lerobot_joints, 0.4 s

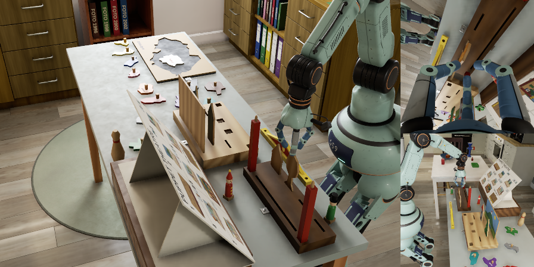R joints -26 12 105 -5 56 28, 398 191 1049, 0 -1 -100, 100 0 0, 30, tips 0 -23 146, 20 11 146, -20 11 146. Torso joints 278. Base. Camera 1045 1132 1878, -29 -76 -58, -94 35 1
{"j1.pos": -26.0, "j2.pos": 12.2, "j3.pos": 105.3, "j4.pos": -4.6, "j5.pos": 56.0, "j6.pos": 28.1, "grip.pos": 21, "thumb_x.pos": 0.0, "thumb_y.pos": -23.0, "thumb_z.pos": 146.2, "index_x.pos": 20.0, "index_y.pos": 11.4, "index_z.pos": 146.3, "middle_x.pos": -19.9, "middle_y.pos": 11.4, "middle_z.pos": 146.2, "t1.pos": 278.1, "forward.pos": 0.0, "left.pos": 0.0, "turn_left.pos": 0.0}

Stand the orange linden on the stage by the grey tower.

{"j1.pos": -26.0, "j2.pos": 12.4, "j3.pos": 106.9, "j4.pos": -4.5, "j5.pos": 54.2, "j6.pos": 28.2, "grip.pos": 21, "thumb_x.pos": 0.0, "thumb_y.pos": -23.1, "thumb_z.pos": 146.2, "index_x.pos": 20.1, "index_y.pos": 11.4, "index_z.pos": 146.2, "middle_x.pos": -20.1, "middle_y.pos": 11.3, "middle_z.pos": 146.2, "t1.pos": 278.1, "forward.pos": -0.1, "left.pos": -0.1, "turn_left.pos": 0.0}
